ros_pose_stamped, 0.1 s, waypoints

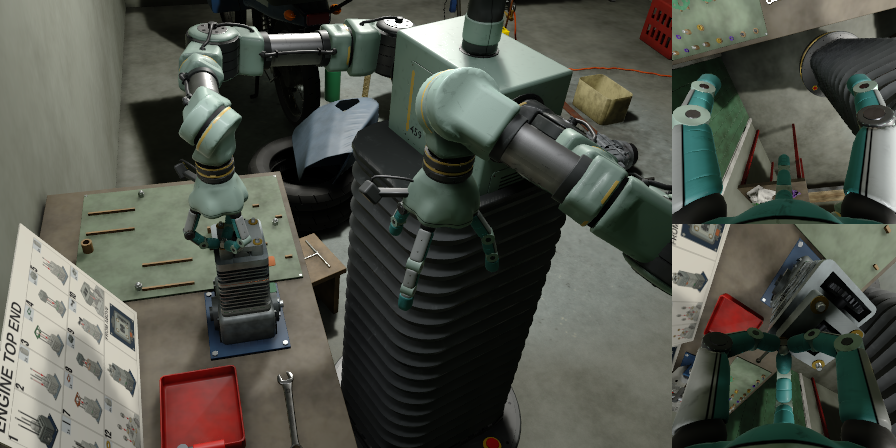R 509 -32 231, -1 0 -100, -98 18 1, 10, tips 0 -13 132, 10 7 133, -12 7 133. L 339 302 386, 0 0 -100, 0 -100 0, 142, tips 0 82 147, 71 -41 147, -71 -41 147. Base. Camera 790 778 971, -41 -66 -63, -86 51 3
right_pose: {position: {x: 0.5085, y: -0.0318, z: 0.2309}, orientation: {x: 0.640, y: -0.768, z: -0.001, w: 0.003}}
right_gripper: {position: 0.0101}
right_thumb: {thumb_x: 0.0000, thumb_y: -0.0135, thumb_z: 0.1325}
right_index: {index_x: 0.0100, index_y: 0.0074, index_z: 0.1328}
right_middle: {middle_x: -0.0115, middle_y: 0.0065, middle_z: 0.1333}
left_pose: {position: {x: 0.3387, y: 0.3021, z: 0.3861}, orientation: {x: 1.000, y: 0.001, z: -0.001, w: 0.001}}
left_gripper: {position: 0.1421}
left_thumb: {thumb_x: 0.0000, thumb_y: 0.0820, thumb_z: 0.1466}
left_index: {index_x: 0.0711, index_y: -0.0410, index_z: 0.1465}
left_middle: {middle_x: -0.0711, middle_y: -0.0410, middle_z: 0.1465}
base: {forward: 0.0000, left: 0.0000, turn_left: 0.000}

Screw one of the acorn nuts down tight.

right_pose: {position: {x: 0.5092, y: -0.0469, z: 0.2563}, orientation: {x: 0.640, y: -0.768, z: -0.001, w: 0.003}}
right_gripper: {position: 0.0219}
right_thumb: {thumb_x: 0.0000, thumb_y: -0.0202, thumb_z: 0.1323}
right_index: {index_x: 0.0179, index_y: 0.0109, index_z: 0.1327}
right_middle: {middle_x: -0.0181, middle_y: 0.0100, middle_z: 0.1330}
left_pose: {position: {x: 0.3389, y: 0.3025, z: 0.3860}, orientation: {x: 1.000, y: 0.001, z: -0.001, w: 0.000}}
base: {forward: 0.0000, left: 0.0000, turn_left: 0.001}
